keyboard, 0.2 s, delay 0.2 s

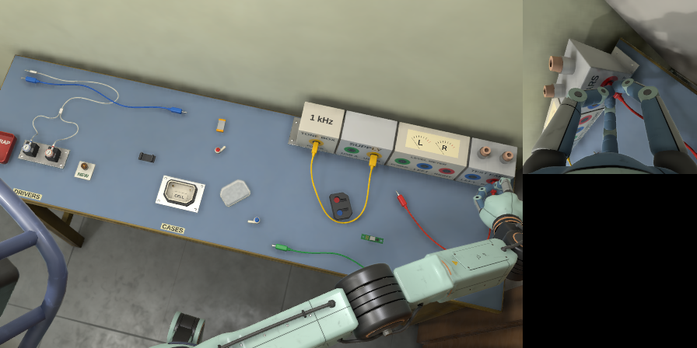R 544 1261 412, 19 63 76, -14 78 -61, 1, tips 0 0 142, 11 6 146, -10 7 146. Base. Camera 1323, 1 94 33, 100 -1 0

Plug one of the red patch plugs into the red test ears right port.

> a2 r2 s3 z6 thumb 0 -3 1 index 4 3 0 middle -4 2 0
